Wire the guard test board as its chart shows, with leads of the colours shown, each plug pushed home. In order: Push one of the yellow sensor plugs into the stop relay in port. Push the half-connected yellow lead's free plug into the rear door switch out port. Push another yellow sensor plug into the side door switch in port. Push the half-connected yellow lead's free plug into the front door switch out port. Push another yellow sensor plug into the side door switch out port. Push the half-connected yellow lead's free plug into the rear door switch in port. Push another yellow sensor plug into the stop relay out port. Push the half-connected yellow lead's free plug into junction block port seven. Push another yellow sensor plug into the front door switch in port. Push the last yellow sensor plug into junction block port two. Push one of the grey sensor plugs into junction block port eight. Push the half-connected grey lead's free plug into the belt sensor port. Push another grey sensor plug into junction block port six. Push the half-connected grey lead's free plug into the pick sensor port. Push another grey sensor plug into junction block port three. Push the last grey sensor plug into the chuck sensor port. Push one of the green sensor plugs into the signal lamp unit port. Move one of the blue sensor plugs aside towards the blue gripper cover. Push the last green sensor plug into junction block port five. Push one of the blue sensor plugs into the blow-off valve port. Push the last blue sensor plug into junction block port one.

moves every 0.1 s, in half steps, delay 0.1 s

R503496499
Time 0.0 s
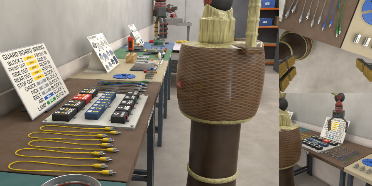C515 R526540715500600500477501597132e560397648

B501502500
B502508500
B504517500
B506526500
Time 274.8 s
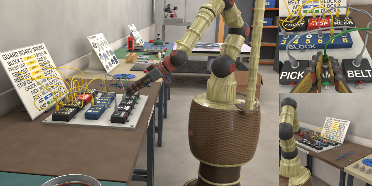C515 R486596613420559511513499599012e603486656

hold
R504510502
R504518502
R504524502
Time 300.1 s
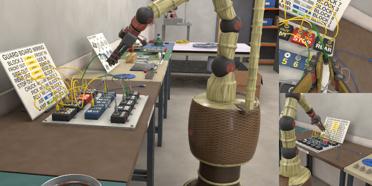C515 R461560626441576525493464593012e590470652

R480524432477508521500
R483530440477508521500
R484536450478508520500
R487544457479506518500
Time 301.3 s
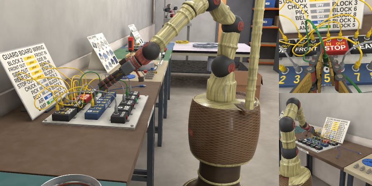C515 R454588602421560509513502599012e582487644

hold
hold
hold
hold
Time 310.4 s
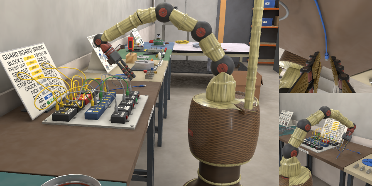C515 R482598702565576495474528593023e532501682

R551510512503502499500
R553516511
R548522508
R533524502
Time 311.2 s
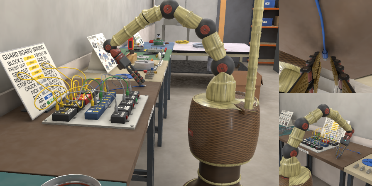C515 R496606704565576495476527593023e538498683

R503510495
hold
hold
R503500499500502500476
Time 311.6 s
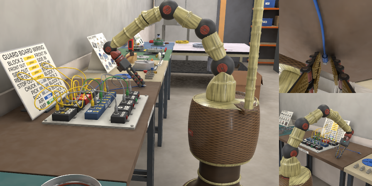C515 R496608703565576495475527593023e537498683

hold
hold
hold
hold
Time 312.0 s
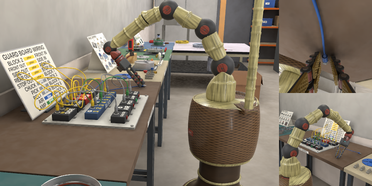C515 R496608703565576495476527593023e537499683

hold
R503498499
hold
hold
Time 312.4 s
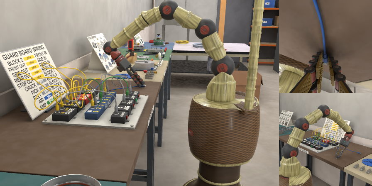C515 R497608703565576494476528593013e537499683

hold
hold
hold
hold
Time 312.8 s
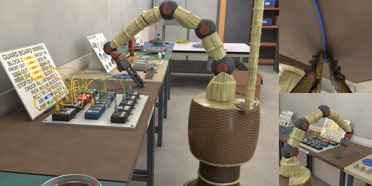C515 R497608703565576494476528593012e537499683

hold
hold
hold
hold
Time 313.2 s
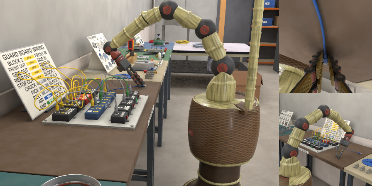C515 R497608703565576494476528593012e537499683

hold
hold
hold
hold
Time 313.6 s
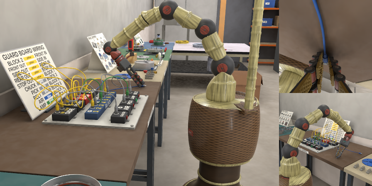C515 R497608703565576494476528593012e537499683

hold
hold
R501494498
R498472499503500504500
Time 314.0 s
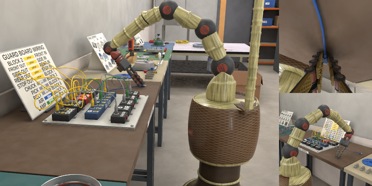C515 R497608703565576494476528593012e537499683

R493442496503500506500
R488410493506502515500
R484392491506504522500
R477384487506506526500
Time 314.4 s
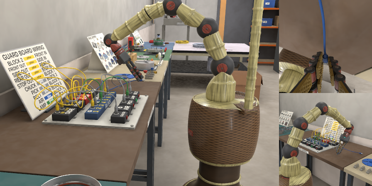C515 R494596703560580496475523594012e542493681

R470386484508508527500
R459392475508508527500
R452400467507508529500
R443412455507508529500
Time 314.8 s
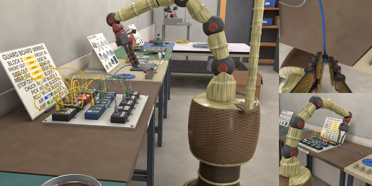C515 R487574699543590498476513596012e555482677

R434422446506508531500
R436436430504508530500
R442448415504508530500
R454460402506508531500
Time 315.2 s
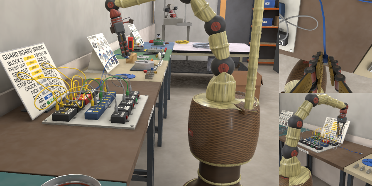C515 R473559687523597501480504598012e560477671

R466470392503508531500
R478478387503508531500
R484486384502508530500
R489494382502508530500
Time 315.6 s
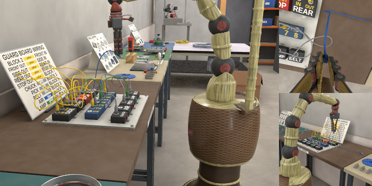C515 R466554665502600504486496599012e568473664

R496498383501508532500
R502500385501508532500
R509500384500508530500
R512504386498506529500
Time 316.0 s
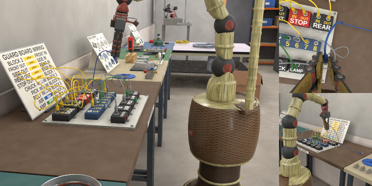C515 R465554641481598507493492599012e579470657

R514506387498506529500
R519508390498506529500
R523508392498506529500
R525508400498506529500
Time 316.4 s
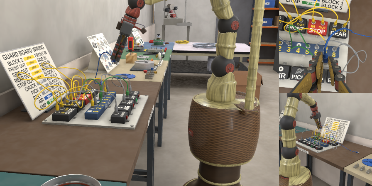C515 R468555617462592508500491600012e588469653

R525510404497506526500
R526512411498504524500
R526516416498504524500
R525520420496504523500
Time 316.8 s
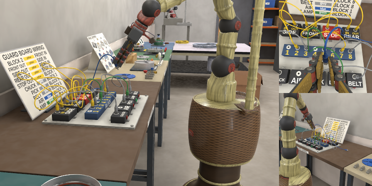C515 R472558597446583510506492600012e592470650

R525524422497504521500
R522532427497504521500
R520542434497504521500
R517552443496502520500
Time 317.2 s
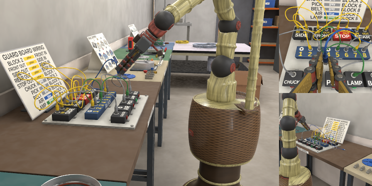C515 R477564581434574511510494599012e592473644

R515560456496502520500
R512572470496502520500
R509582480497502519500
R506580489499502513500
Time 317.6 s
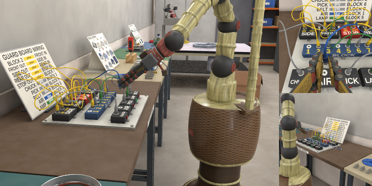C515 R479578572424564511513498599012e589479636

R504566497498500508500
R503538504498500504500
hold
hold
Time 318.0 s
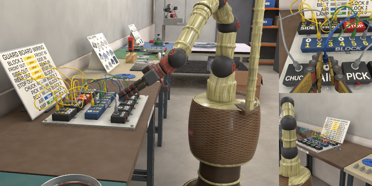C515 R480590571421560511514499599012e586485631

hold
hold
hold
hold
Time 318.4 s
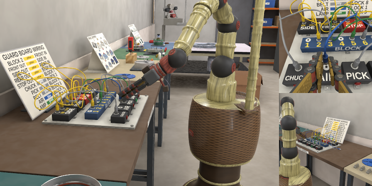C515 R480590571421560511514499599012e586485631

R502496505
hold
hold
hold
R501496503
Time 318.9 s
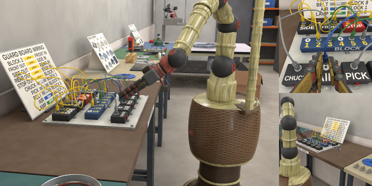C515 R480590571421560511514499599012e586485631

hold
hold
hold
hold
hold
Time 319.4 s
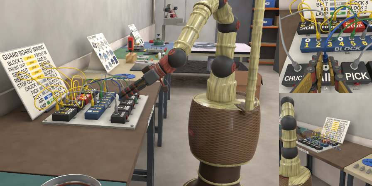C515 R480590572421560511514499599012e586485631

R501508503
R498518504
R498520504
R501512503
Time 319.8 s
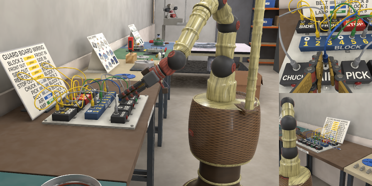C515 R479593572421560512514499599012e586486630

R504508502
R504508502
R503508504
R503508504
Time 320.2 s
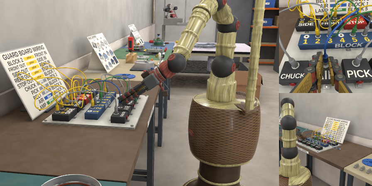C515 R480595572421560511514499599012e585487629

hold
hold
hold
hold
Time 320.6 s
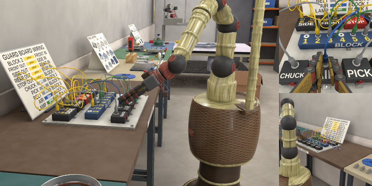C515 R480596572421560511514500599012e585488629

hold
hold
hold
hold
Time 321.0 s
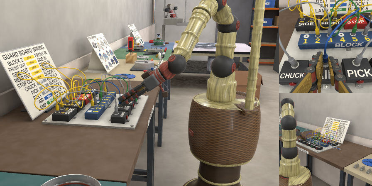C515 R480596572421560511514500599012e585488629

hold
R503510504
R504518502
R504524502
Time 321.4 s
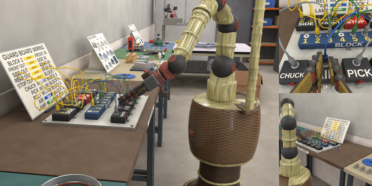C515 R480596572420559511514500599012e585488629

R504526502
R503522504
R503516504
R503510504
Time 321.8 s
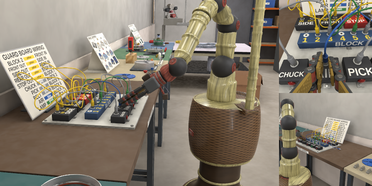C515 R480598571420558511514500599012e584489627

R502502505
R500498504
R500494504
hold
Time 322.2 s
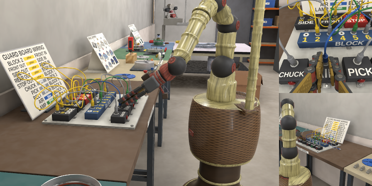C515 R480598571421560511514499599012e584489628

hold
hold
hold
hold
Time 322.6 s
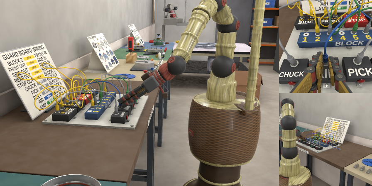C515 R480597572421560511514499599012e584488628

hold
hold
hold
hold
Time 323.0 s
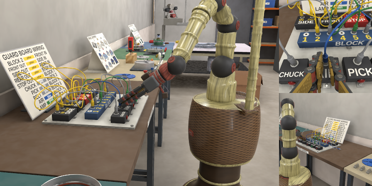C515 R480597572421561511513500599012e584488628

hold
hold
hold
hold
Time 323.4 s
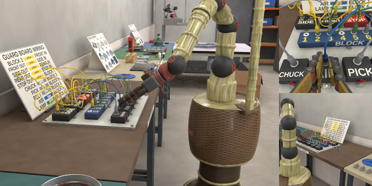C515 R480597572421561511513500599012e584488628

hold
hold
hold
hold
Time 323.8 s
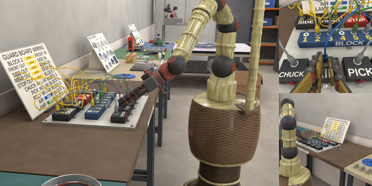C515 R480597572421561511513500599012e584488628

hold
hold
hold
hold
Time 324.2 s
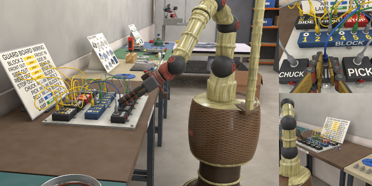C515 R480597572421561511513500599012e584488628

hold
hold
hold
hold
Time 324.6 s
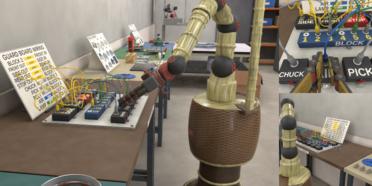C515 R480597572421561511513500599012e584488628

hold
hold
hold
hold
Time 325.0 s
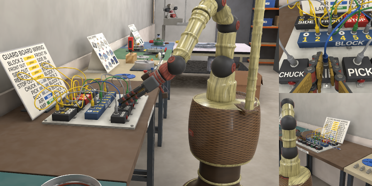C515 R480597572421561511513500599012e584488628

hold
hold
hold
hold
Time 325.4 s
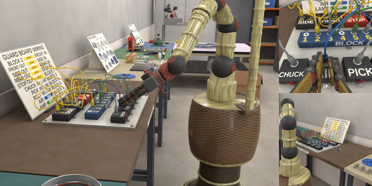C515 R480597572421561511513500599012e584488628

hold
hold
hold
hold
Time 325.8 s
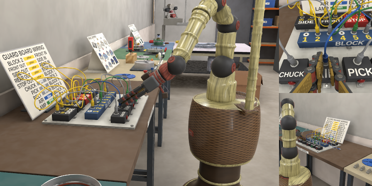C515 R480597572421561511513500599012e584488628

hold
hold
hold
hold
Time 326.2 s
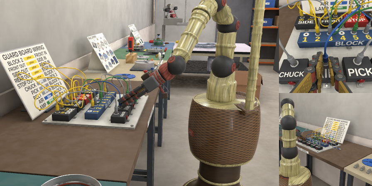C515 R480597572421561511513500599012e584488628

hold
hold
hold
hold
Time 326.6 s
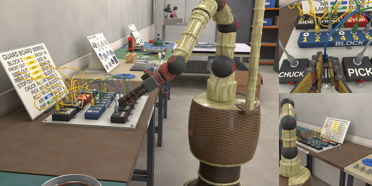C515 R480597572421561511513500599012e584488628

hold
hold
hold
hold
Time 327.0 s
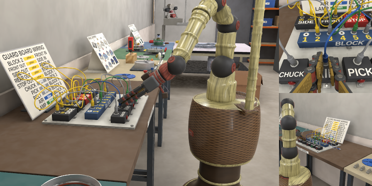C515 R480597572421561511513500599012e584488628

hold
hold
hold
hold
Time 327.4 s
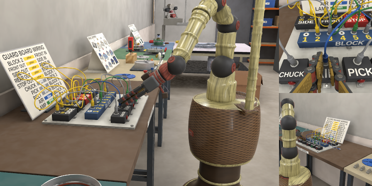C515 R480597572421561511513500599012e584488628

hold
hold
hold
hold
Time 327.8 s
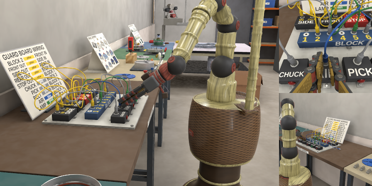C515 R480597572421561511513500599012e584488628

hold
hold
hold
hold
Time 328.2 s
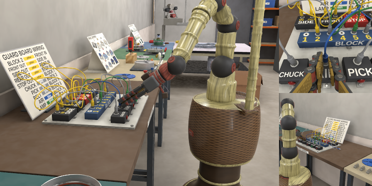C515 R480597572421561511513500599012e584488628

hold
hold
hold
hold
